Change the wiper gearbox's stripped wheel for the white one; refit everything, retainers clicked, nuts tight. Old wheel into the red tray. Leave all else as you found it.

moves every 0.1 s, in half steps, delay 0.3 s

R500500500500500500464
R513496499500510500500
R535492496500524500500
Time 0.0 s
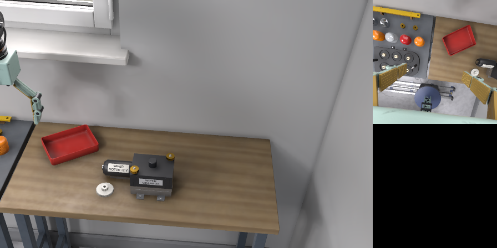C541 R371746535500600500600500494176e363592439

R556490493500540500500
R568488493500554500500
R572488493500562500500
R574490492500564500500
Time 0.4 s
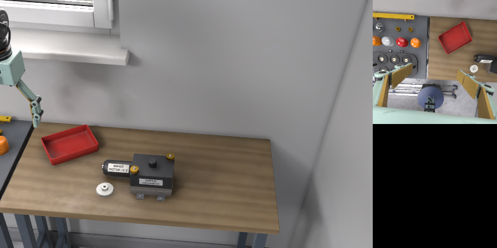C541 R377744534500600500598500481142e365592438

R574492492499566498500
R574492492499566498500
R574494492499564498500
R577494493499564498500
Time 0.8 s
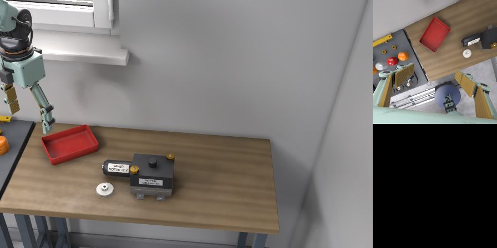C541 R392742533499600500578501438140e373591437

R575496494501564497500
R574496492501566497500
R573496490499564498500
R577500493499564498500
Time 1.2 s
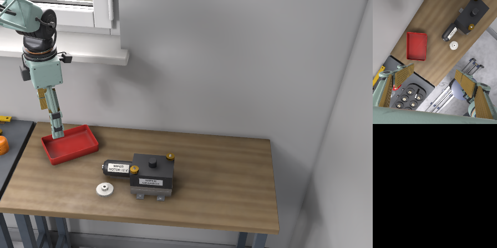C541 R409741531499600500539500408140e381592436

R575500494501564497500
R574502492501564497500
R574502492499566498500
R574504492499566498500
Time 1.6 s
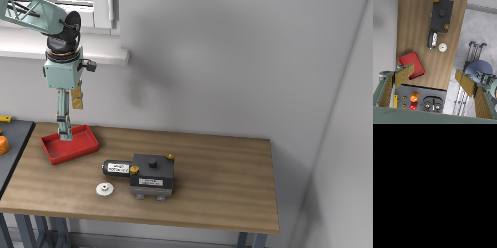C541 R425740529499600500489500401140e390594435

R574504492499564498500
R574504492501564497500
R574508492501564497500
R574508492501564497500
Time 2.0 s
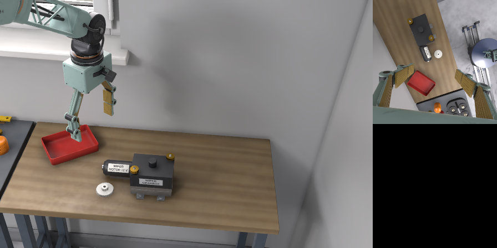C541 R442741528499600500442499418140e398596435

R575510494499564498500
R574512492499566498500
R574514492501564497500
R571514491500560496500
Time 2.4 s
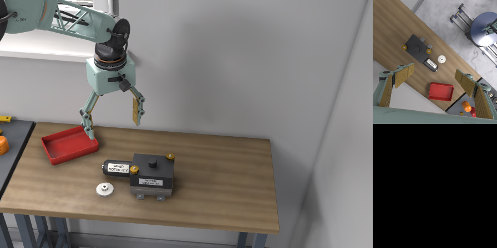C541 R458742526499600500410499456140e407600435

R561516493501548497500
R547516498501532497500
R530508496501516497500
R513506499
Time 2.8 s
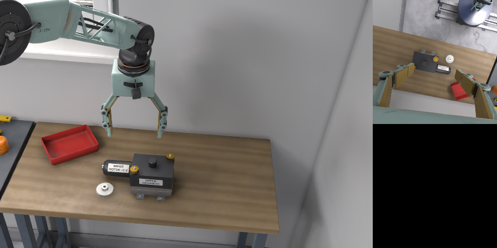C541 R474745524499600500400499503140e417605436

hold
hold
R498500501499500498500
hold
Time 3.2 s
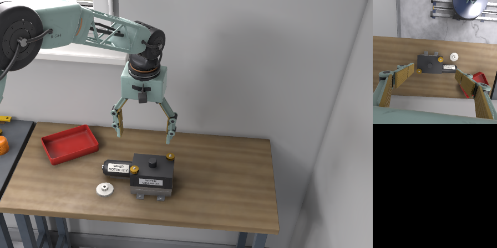C541 R479747524499600500401499514140e421608437

R500500500500500500460
R498510497500500500460
R492524493500502500460
R482546489500504500460
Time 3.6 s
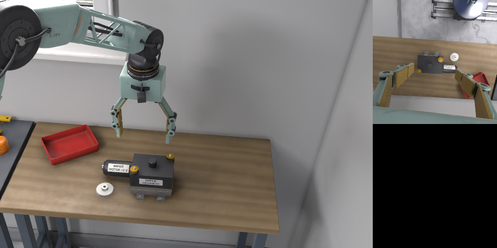C541 R479747524500600500401500514140e420608437

R477564483500510500460
R474574483500514500460
R474578483500516500460
R480572486502516499473
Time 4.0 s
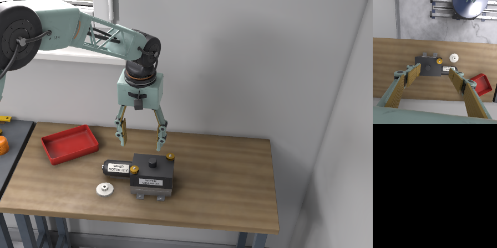C541 R477754522500600500401500516093e420609438

R491564492502514499500
R495546496500510500500
R500532500
R500518500
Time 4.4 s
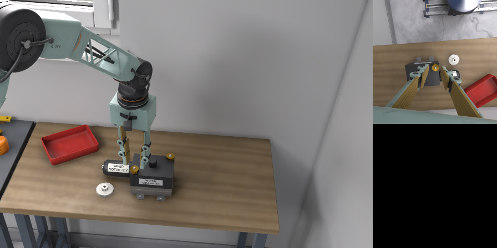C541 R472771519500600500404500528044e421612441

R500510500
hold
hold
R500500500
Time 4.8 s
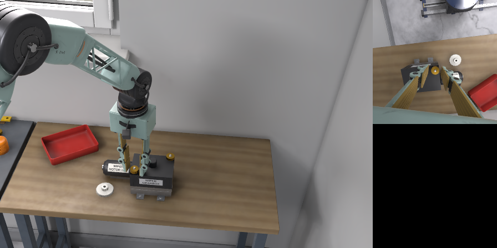C541 R472777518500600500405500531044e423616443

R500502500
R498504501500500500460
R498504501500500500460
R500502500500500500460
R500500500500500500469
hold
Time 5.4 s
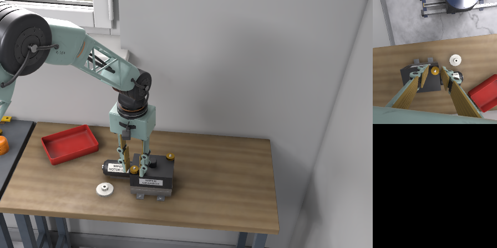C541 R471778519500600500405500531043e423616444

hold
hold
hold
R500500500500468500500
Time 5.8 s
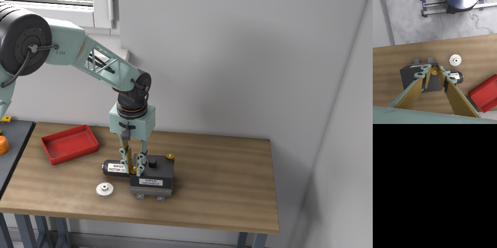C541 R471778519500600500405500531025e423616444

R500500500500434500500
R500500500500420500500
R500500500500420500500
R500500500500420500500
R500500500500420500500
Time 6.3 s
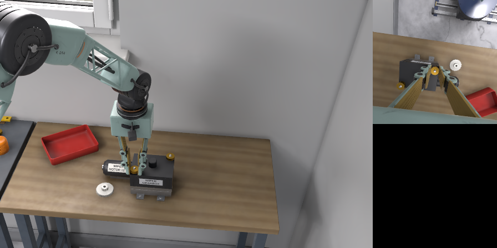C541 R471778519500600500400500507025e423616444

R500500500500420500500
R500500500500422500500
R500500500500422500500
R500500500500420500500
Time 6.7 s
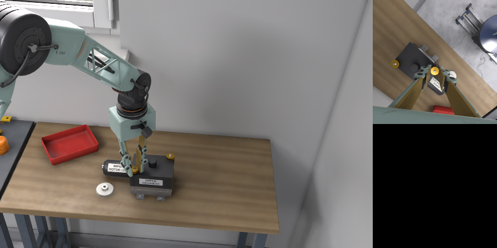C541 R471778519500600500419500441025e423616444

R500500500500420500500
R500500500500422500500
R500500500500422500500
R500500500500420500500
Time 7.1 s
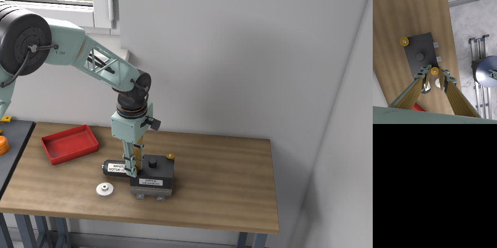C541 R471778519500600500467500406025e423616444

R500500500500420500500
R500500500500422500500
R500500500500422500500
R500500500500420500500
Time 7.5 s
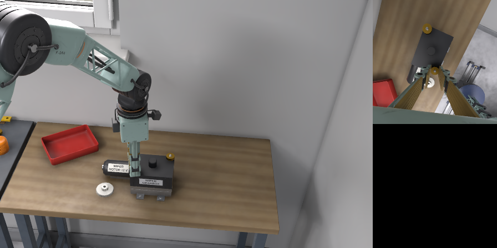C541 R471778519500600500527500404025e423616444

R500500500500420500500
R500500500500420500500
R500500500500422500500
R500500500500422500500
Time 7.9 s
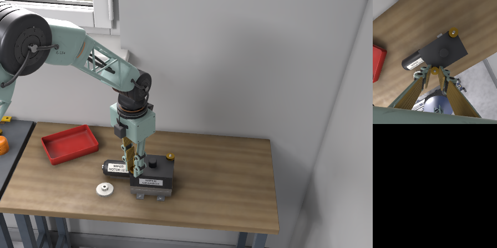C541 R471778519500600500577500436025e423616444

R500500500500420500500
R500500500500420500500
R500500500500422500500
R500500500500420500500
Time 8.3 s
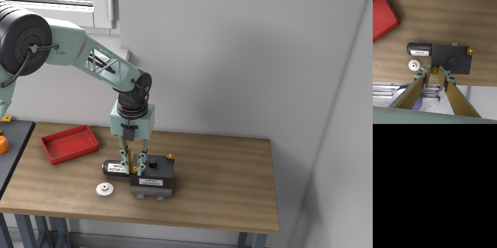C541 R471778519500600500600500492025e423616444

R500500500500420500500
R500500500500422500500
R500500500500422500500
R500498500500420500500
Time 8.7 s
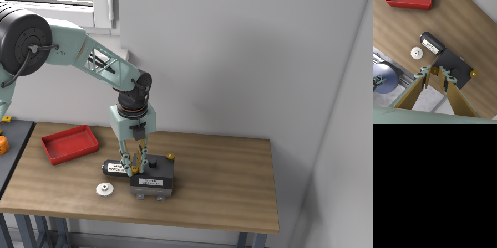C541 R471778519500600500586500551025e423616444

R500498500500420500500
R500498500500420500500
R500498500500422500500
R500498500500422500500
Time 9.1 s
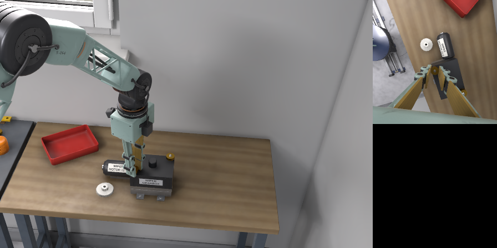C541 R471778519500600500549500587025e423616444

R500498500500420500500
R500498500500420500500
R500498500500420500500
R500498500500430500510
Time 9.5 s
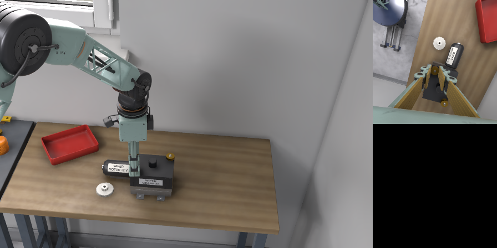C541 R471778519500600500483500599025e423616444

R500498500500462500500
R500500500500490500500
hold
R500500500
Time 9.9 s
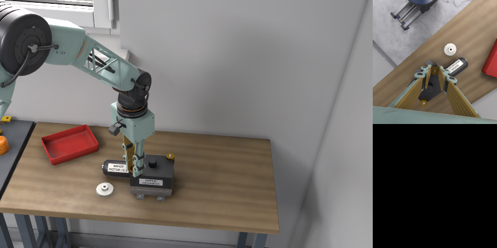C541 R471778519500600500434500575025e423616444

hold
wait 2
R500500500500534500500
R500500500500568500500
R500500500500578500500
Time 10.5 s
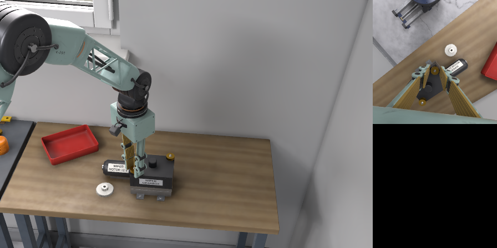C541 R471777519500600500433500575036e423616444

R500500500500578500500
R500500500500580500500
R500500500500580500500
R500500500500580500500
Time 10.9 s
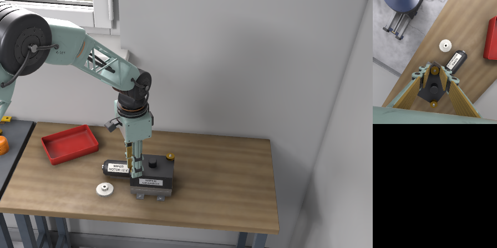C541 R471777519500600500461500592036e423616444

R500500500500578500500
R500500500500578500500
R500500500500578500500
R500500500500580500500
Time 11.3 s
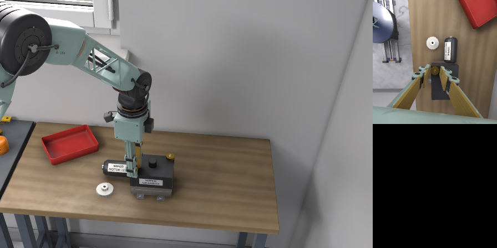C541 R471777519500600500528500596036e423616444

R500500500500580500500
R500500500500578500500
R500500500500578500500
R500500500500580500500
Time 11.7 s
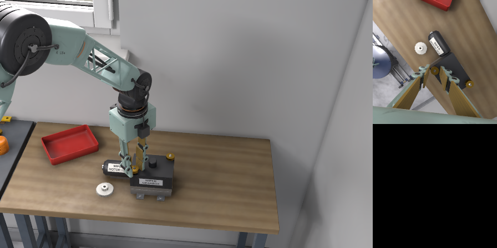C541 R471777519500600500578500562036e423616444

R500500500500580500500
R500500500500578500500
R500500500500578500500
R500500500500580500500
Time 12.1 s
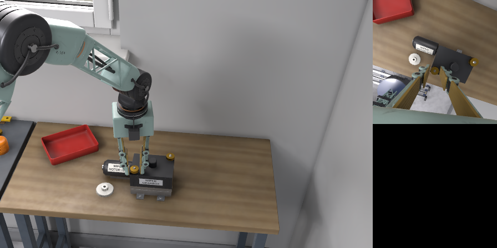C541 R471777519500600500599500514036e423616443

R500500500500580500500
R499500498500578500500
R499500498500578500500
R500500500500578500500
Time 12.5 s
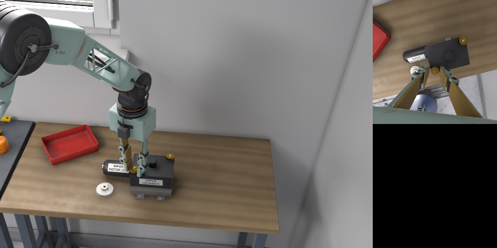C541 R471777519500600500585500448036e423616443

R501500502500580500500
R500500500500580500500
R500500500500578500500
R500500500500578500500
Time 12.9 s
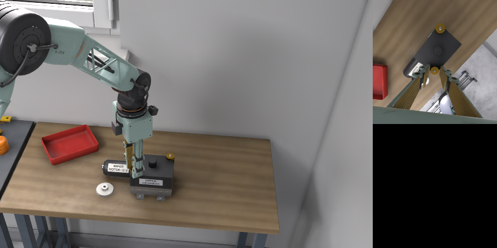C541 R471777518500600500541500409036e422615443

R500502500500578500500
R500500500500578500500
R500500500500580500500
R500500500500580500500
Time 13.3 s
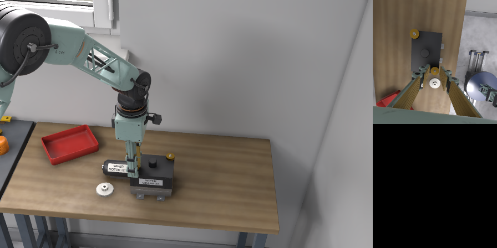C541 R471777519500600500489500401036e422616444

R500500500500580500500
R500500500500578500500
R500500500500578500500
R500500500500580500500
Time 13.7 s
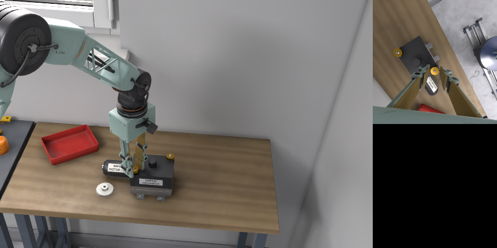C541 R471777519500600500428500430036e422616444

R500500500500578500500
R500500500502578499500
R500500500502570499464
R500500500500540500500
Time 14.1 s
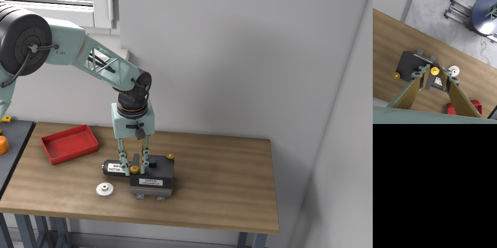C541 R471778519500600499401500484036e423616444

R500500500500512500500
R500500500500502500500
hold
hold
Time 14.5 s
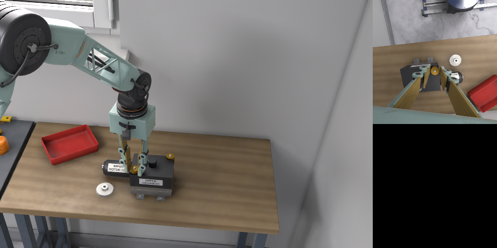C541 R471777519500600500405500531028e423616444

hold
hold
R500500500500466500500
R500500500500432500500
R500500500500420500500
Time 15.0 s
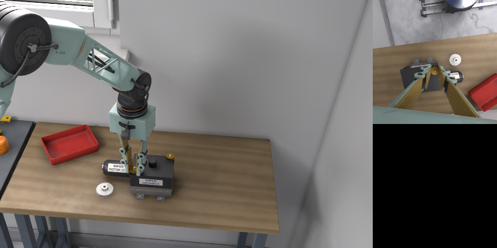C541 R471777519500600500405500532026e423616443

R500500500500420500500
R500500500500420500500
R500500500500422500500
R500500500500422500500
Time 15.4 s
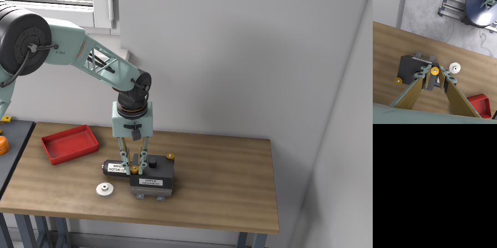C541 R471777519500600500401500484026e423616443

R500500500500420500500
R500500500500420500500
R500500500500422500500
R500500500500422500500
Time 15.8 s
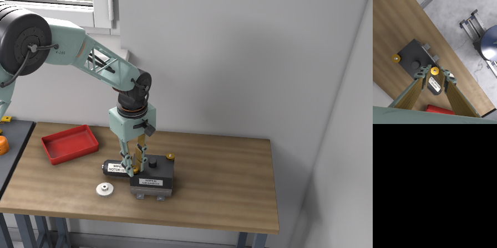C541 R471777519500600500423500436026e423616443

R500500500500420500500
R500500500500420500500
R500500500500420500500
R500500500500420500500
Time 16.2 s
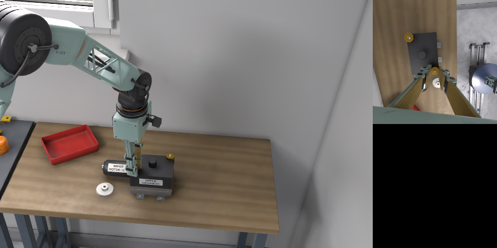C541 R471777519500600500481500402026e423616443

R500500500500420500500
R500500500500422500500
R500500500500422500500
R500500500500420500500
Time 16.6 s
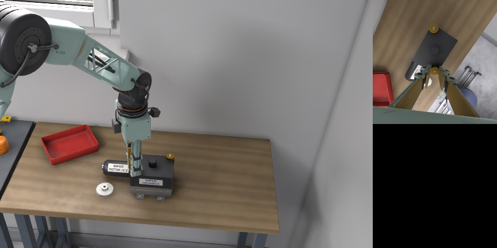C541 R471777519500600500534500406026e423616444

R500500500500420500500
R500500500500420500500
R500500500500420500500
R500500500500422500500
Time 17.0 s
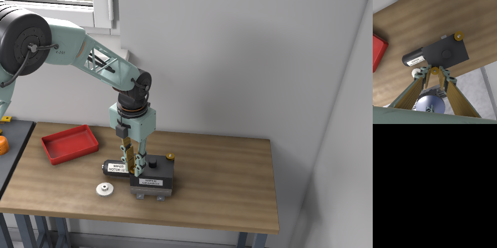C541 R471777519500600500586500448026e423616444

R500500500500422500500
R500500500500420500500
R500500500500420500500
R500500500500422500500
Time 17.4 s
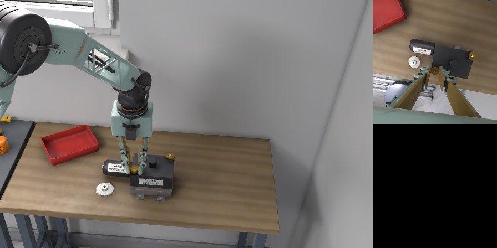C541 R471777519500600500600500507026e423616444

R500500500500422500500
R500500500500420500500
R500500500500420500500
R500500500500420500500
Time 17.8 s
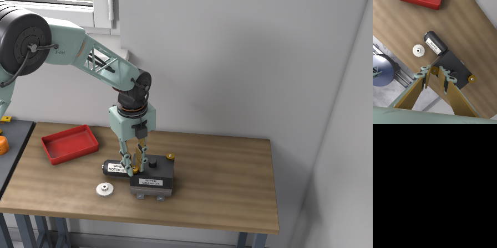C541 R471777519500600500578500562026e423616444

R500500500500420500500
R500500500500420500500
R500500500500422500500
R500500500500422500500
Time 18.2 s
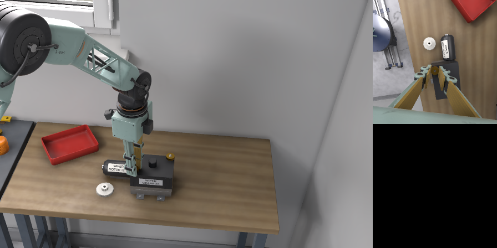C541 R471777519500600500528500596026e422616444

R500500500500420500500
R500500500500420500500
R500500500500430500510
R500500500500460500500
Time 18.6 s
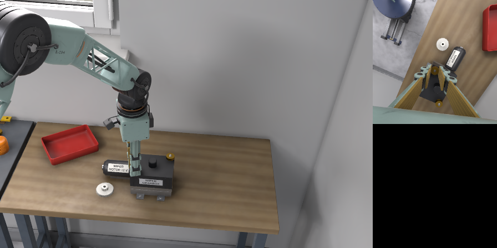C541 R471777519500600500468500595026e422616443

hold
hold
hold
hold
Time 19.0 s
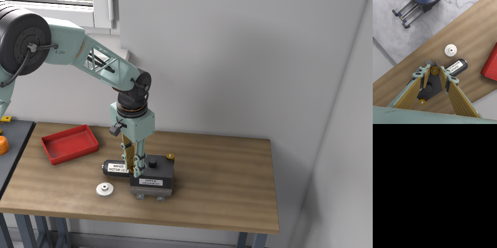C541 R471777519500600500433500574036e422616443

R500500500500534500500
R500500500500568500500
R500500500500580500500
R500500500500580500500
R500500500500580500500
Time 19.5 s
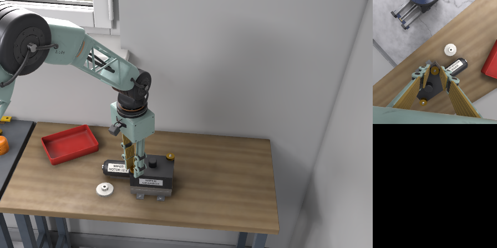C541 R471777519500600500441500580036e422616443

R500500500500580500500
R500500500500580500500
R500500500500580500500
R500500500500578500500
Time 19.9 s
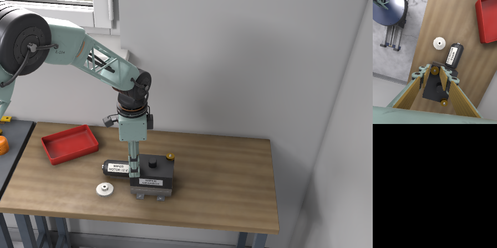C541 R471777519500600500498500600036e422616443

R500500500500578500500
R500500500500580500500
R500500500500580500500
R500500500500578500500
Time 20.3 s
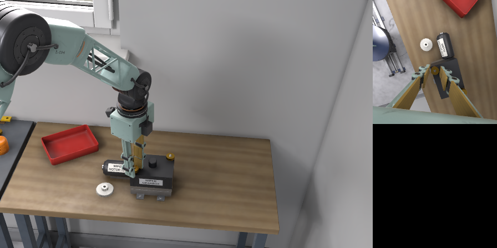C541 R471777519500600500556500583036e422616443

R500500500500578500500
R500500500500580500500
R500500500500580500500
R500500500500578500500
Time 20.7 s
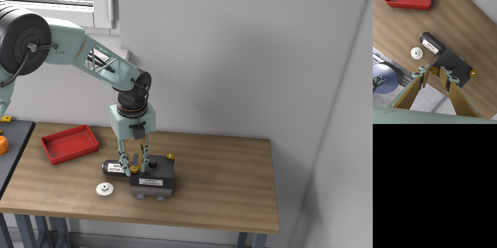C541 R471777519500600500593500536036e422616443

R500500500500578500500
R500500500500578500500
R500500500500580500500
R500500500500580500500
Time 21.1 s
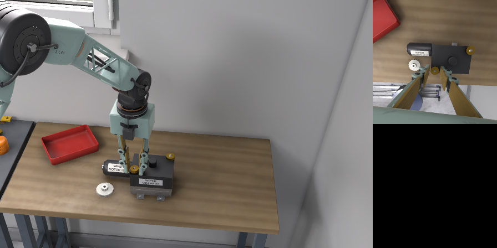C541 R471777519500600500597500476036e422615443

R500500500500578500500
R500500500500578500500
R500500500500580500500
R500500500500580500500
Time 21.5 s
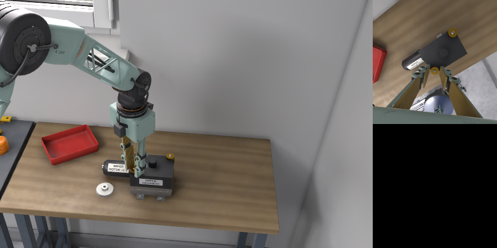C541 R471777519500600500566500425036e422615443

R500500500500578500500
R500500500500578500500
R500500500500578500500
R500500500500578500500
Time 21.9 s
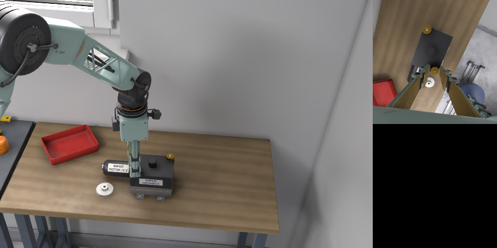C541 R471777519500600500511500401036e422616444

R500500500500580500500
R500500500500580500500
R500500500500580500500
R500500500500578500500
